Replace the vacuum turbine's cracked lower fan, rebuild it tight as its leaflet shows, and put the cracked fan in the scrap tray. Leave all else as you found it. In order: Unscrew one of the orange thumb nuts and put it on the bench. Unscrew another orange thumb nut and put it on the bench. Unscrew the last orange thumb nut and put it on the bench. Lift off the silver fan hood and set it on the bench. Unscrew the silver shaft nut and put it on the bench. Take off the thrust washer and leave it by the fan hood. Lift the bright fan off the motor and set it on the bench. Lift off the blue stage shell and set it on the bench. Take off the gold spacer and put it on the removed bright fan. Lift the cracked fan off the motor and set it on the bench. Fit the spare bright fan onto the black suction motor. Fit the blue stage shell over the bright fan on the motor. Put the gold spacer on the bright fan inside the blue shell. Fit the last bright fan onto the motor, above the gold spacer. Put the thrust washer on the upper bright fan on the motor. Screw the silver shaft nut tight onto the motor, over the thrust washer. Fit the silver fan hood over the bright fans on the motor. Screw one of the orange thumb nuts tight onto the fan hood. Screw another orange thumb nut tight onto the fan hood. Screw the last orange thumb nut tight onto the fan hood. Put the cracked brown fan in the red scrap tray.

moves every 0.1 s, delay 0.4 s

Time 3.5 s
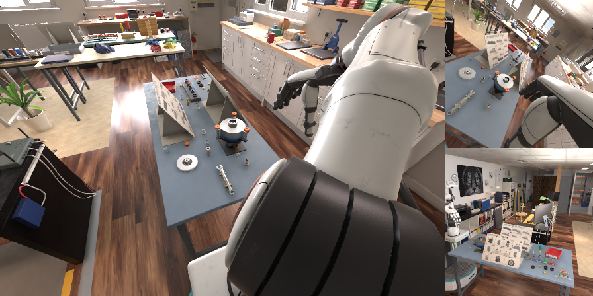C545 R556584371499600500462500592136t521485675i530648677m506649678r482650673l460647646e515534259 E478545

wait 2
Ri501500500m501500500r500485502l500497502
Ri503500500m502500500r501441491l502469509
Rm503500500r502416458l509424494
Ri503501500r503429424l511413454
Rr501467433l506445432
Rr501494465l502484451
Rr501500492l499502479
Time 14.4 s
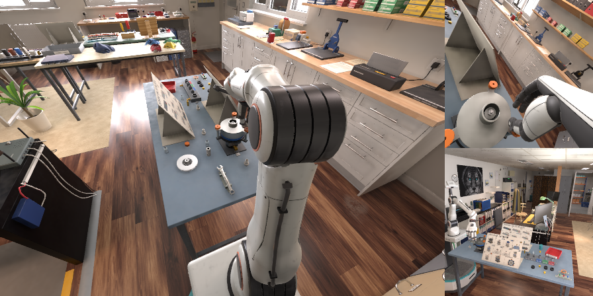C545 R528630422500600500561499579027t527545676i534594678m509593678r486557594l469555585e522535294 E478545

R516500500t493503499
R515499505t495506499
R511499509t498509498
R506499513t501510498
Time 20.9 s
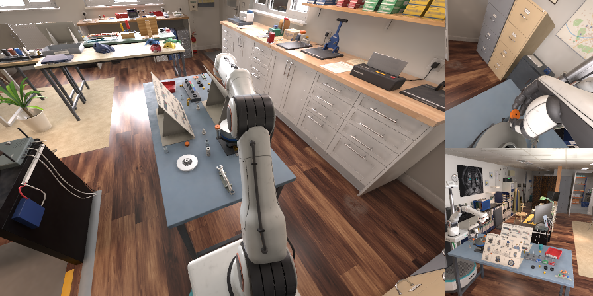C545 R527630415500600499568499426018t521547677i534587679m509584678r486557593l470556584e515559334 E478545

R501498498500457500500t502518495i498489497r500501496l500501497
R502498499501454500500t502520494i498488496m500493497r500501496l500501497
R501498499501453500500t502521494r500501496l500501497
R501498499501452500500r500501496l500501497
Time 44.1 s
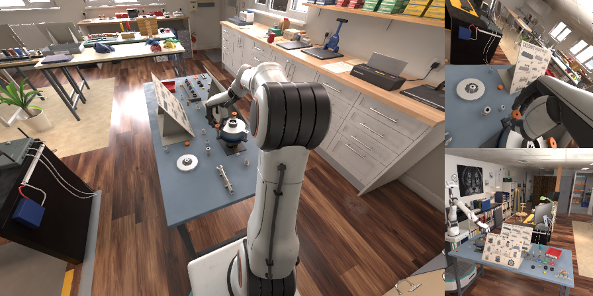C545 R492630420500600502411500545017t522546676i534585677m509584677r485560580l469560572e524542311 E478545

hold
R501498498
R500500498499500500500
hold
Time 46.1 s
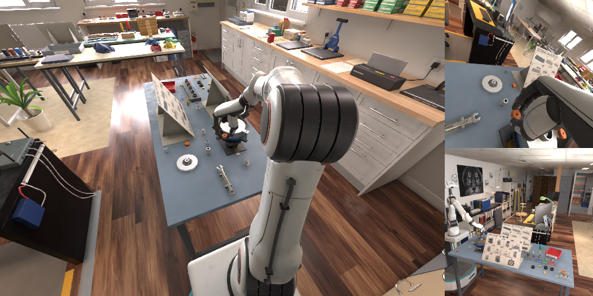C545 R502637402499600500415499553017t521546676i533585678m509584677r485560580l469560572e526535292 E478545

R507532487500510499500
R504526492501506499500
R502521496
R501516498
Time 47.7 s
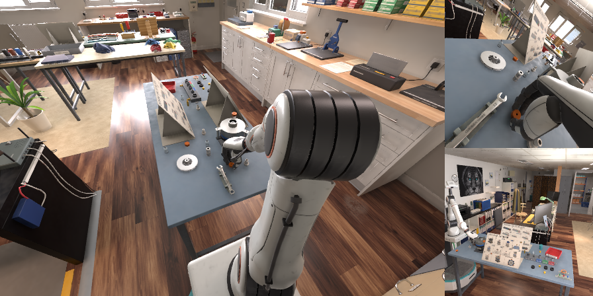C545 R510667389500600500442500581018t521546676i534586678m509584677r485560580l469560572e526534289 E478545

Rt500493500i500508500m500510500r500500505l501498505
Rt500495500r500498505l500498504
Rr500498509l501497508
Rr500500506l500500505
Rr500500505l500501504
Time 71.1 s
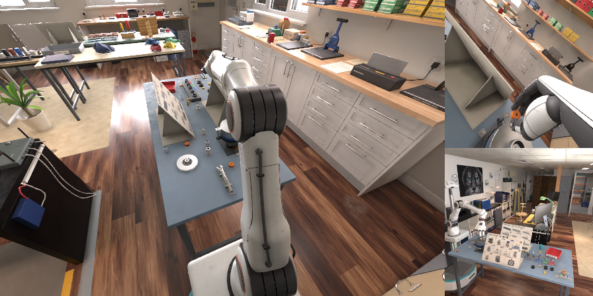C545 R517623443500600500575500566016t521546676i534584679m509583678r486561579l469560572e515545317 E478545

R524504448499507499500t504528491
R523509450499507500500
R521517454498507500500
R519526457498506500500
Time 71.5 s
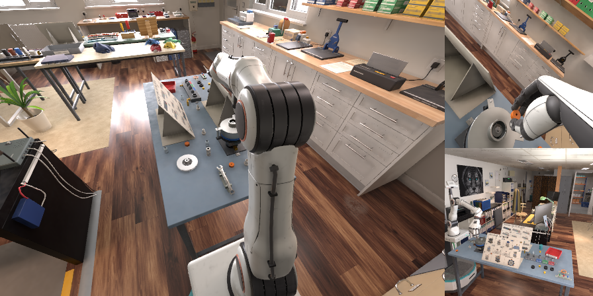C545 R525622424500600501581499559016t521546676i534583679m509583678r486561579l469560572e519537300 E478545

R517535461498505499500
R516539464499505499500
R516542464499506500500
R516542465499505500500
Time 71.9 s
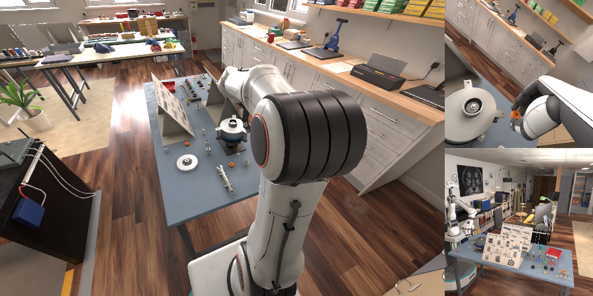C545 R535629404500600501586500551016t521546677i534583679m509583678r486561579l469560572e522533285 E478545

R516541466499505500500
R513536469499505500500
R510529475
R507523483500502499500
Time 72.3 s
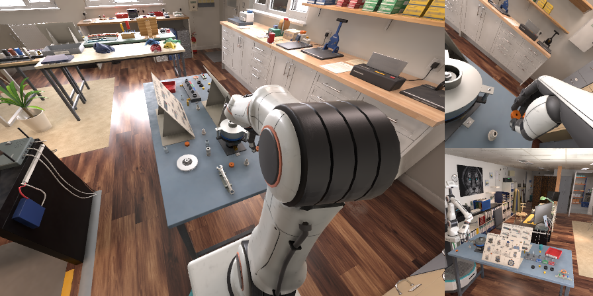C545 R542647389500600500590500544016t521546677i534583679m509583678r486561579l469560572e523533280 E478545

R504519491
R501517497
R500513499
R500508500
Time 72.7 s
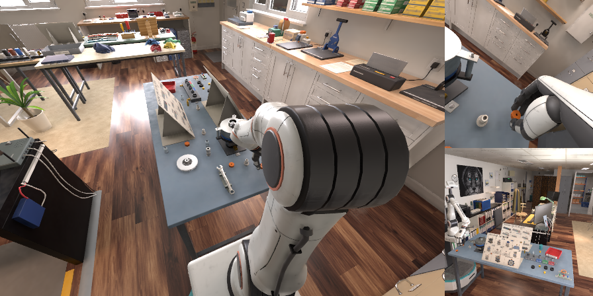C545 R546661378500600500592500539016t521546677i534583679m509583678r486561579l469560572e523533280 E478545

R500504500
hold
hold
Rt502517495i498490497m500493497
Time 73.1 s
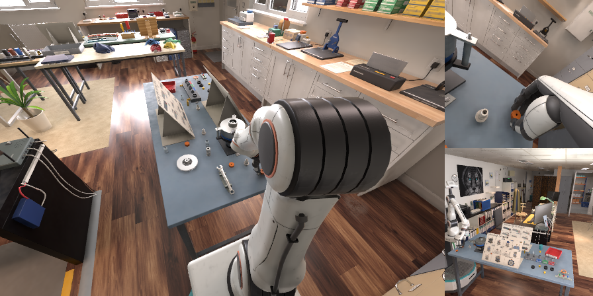C545 R547667377500600500592500539016t521546677i534583679m509583678r486561579l469560572e523533284 E478545

Rt500503499i500498499m500499499
Rt500499500i500501500m500501500
Rt500499500i500502500m500501500
Rt500499500i499502500m500502500
Rt501498500i500502500m500502500
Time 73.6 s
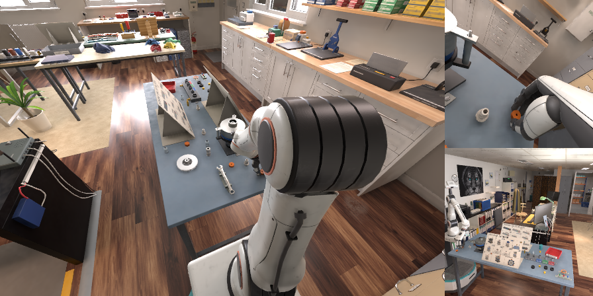C545 R547667377501600500592500539017t520545677i535583679m509583678r486561579l469560572e523533284 E478545

Rt501493500i500510500m500509500r500498503l501498503
Rt501490500i500512499m500511500r500496505l500498504
Rt500494500i499509499r500497509l501497508
Rt500499500i499503500r500499505l500499504
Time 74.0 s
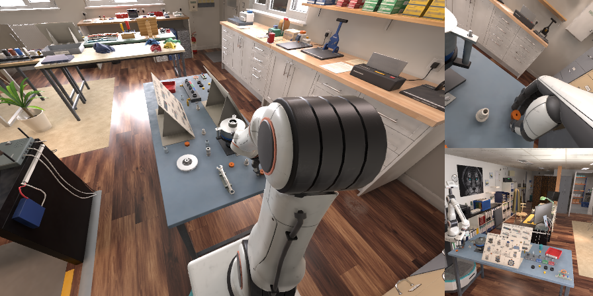C545 R547667377500600500592500539022t520543677i534586679m509586678r486561579l469560572e523533284 E478545

Rr500500503
Ri500499500r500500503l500500502
Rt500501500
Rr500500503
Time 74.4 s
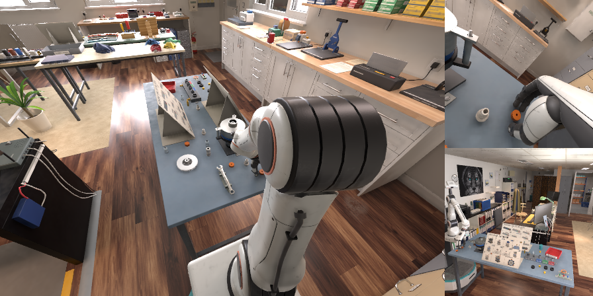C545 R547667377500600500592500539040t521535677i534597678m509596678r486557588l469557579e523533284 E478545

Rr500500503l501500502
Rr500500503l501500502
hold
R500496499t500496500i500504500m500504500l500499502
R500488499t500492500i500509500m500508500
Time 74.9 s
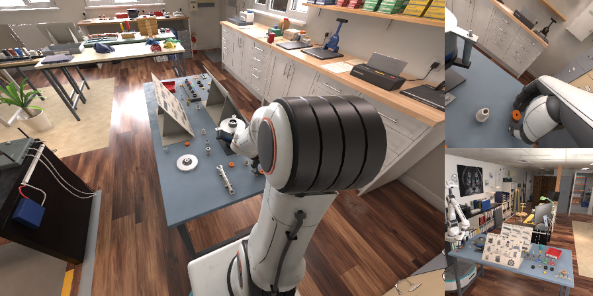C545 R547667377500600500592500539038t521537677i534596678m509597678r486557591l469557581e523533284 E478545

R499479501t500492500i500508500
R497475505500499500500l501500501
R493473511500497500500
R488471518499495500500
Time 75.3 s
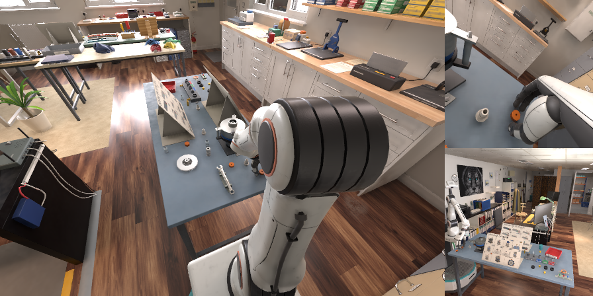C545 R547665377500600500592499539046t521533677i534600678m509600678r486557593l469556584e523533282 E478545

R484468523499493500500
R481465527500492500500
R479461530500491500500
R479459532500490501500
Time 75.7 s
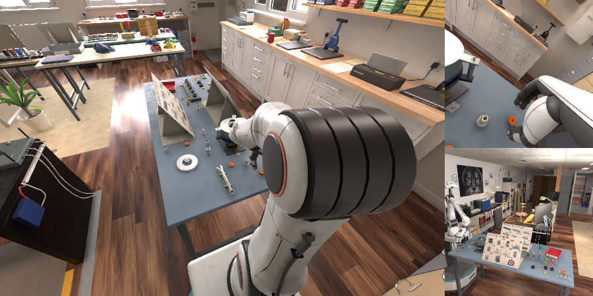C545 R543653382501600500590499543055t521528677i534605678m509604678r486557594l470556585e523533277 E478545

R479461532500490501500
R478464533500490501500
R475470535500490500500
R474480537501489500500
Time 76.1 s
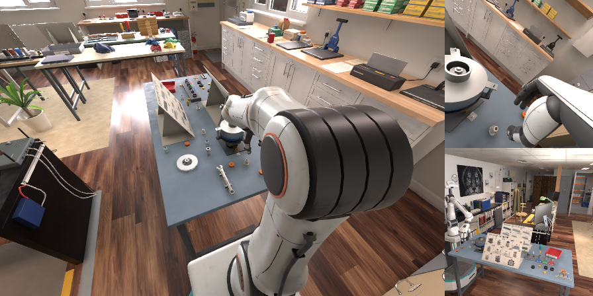C545 R535637395501600500584499555055t521528677i534605678m509604678r486557594l470556585e523533279 E478545

R473487540501488501500
R473491539501488501500
R476493535501490501500
R482495527501492501500
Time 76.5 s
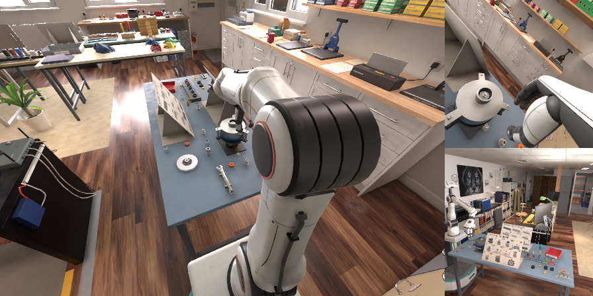C545 R524624410501600499574500567055t521528677i534605678m509604678r486557594l470556585e521534287 E478545

R488499518502494501500
R494506510
R498513503
R500519500
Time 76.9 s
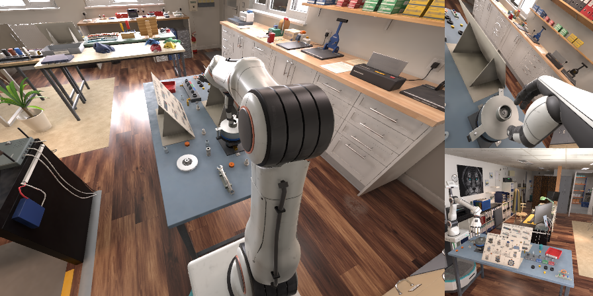C545 R513621425501600498563501578055t521528677i534605678m509604678r486557594l470556585e518537298 E478545

R500519499501499500500
R501515499
R501508499
hold
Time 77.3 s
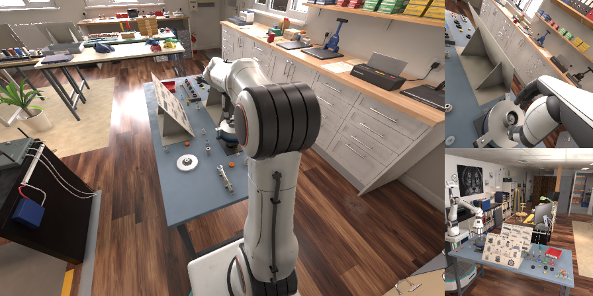C545 R511626428501600500561500579055t521528677i534605678m509605678r486557594l470556585e517538301 E478545

hold
hold
hold
Rt500504500i500498500m500498500
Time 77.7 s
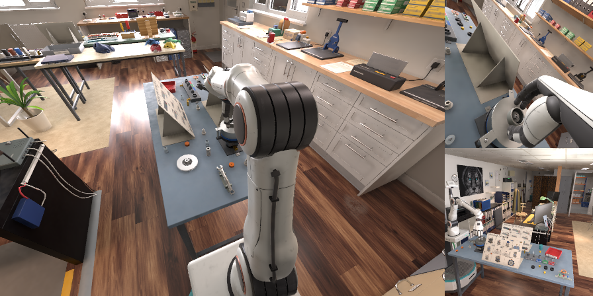C545 R511631429501600500560499580055t521528677i534605678m509604678r486557594l470556585e517538302 E478545

Rt500507500i500495500m500494500
Ri500495500
Rt500505500i500495500m500494500
Rt500499500i500495500m500494500
Ri500495500m500494500
Ri500495500m500500499
Ri500495500
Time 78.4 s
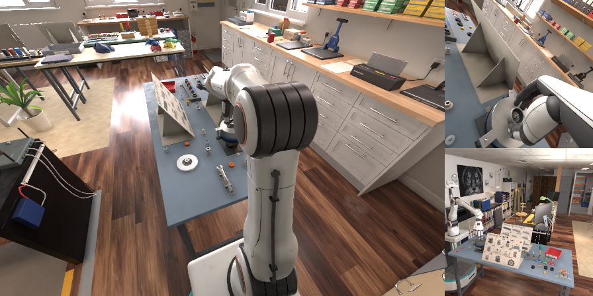C545 R511630429501600500560499580044t521534677i534600678m509599678r486557594l470556585e517538302 E478545

Ri500495500
Rt500504499i500499499m500498500
Rt501511498i499496499m500495499r500500497l500500497
Rt501514497i499495498m500494498r500500496l501500496
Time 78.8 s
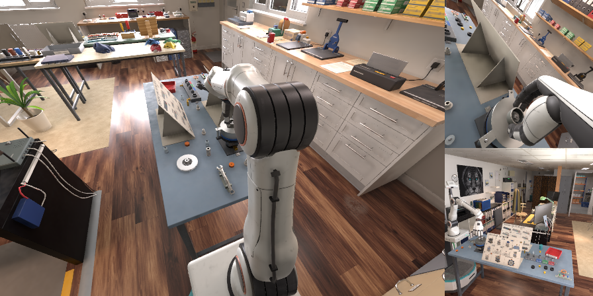C545 R511630429501600500560499580042t521532677i534594678m509596678r486557594l470556585e517538302 E478545

Rr500500496
Rt501515497i499492498m500494498r500500496l501501496
Rt501517497i499491498m500492498r500500496
Rr500500496l501501497
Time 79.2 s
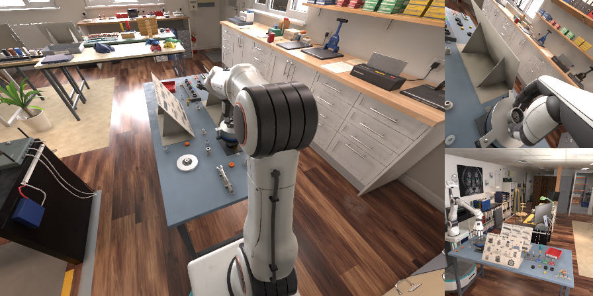C545 R511631429501600500560499580038t521534676i534593678m509595677r486557591l470556582e517538302 E478545

Rr499501496l500501497
Rr499501496l500501497
R500492499
R500483499r500501496l500501497
